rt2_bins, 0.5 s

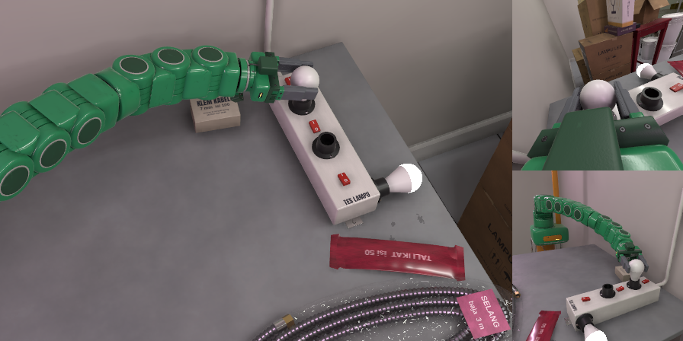R 1095 162 898, 94 -28 -21, -29 -96 0, 59. Camera 561 -726 2169, 23 48 -84, 92 -39 3

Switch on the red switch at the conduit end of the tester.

0 128 128 128 128 128 109 60
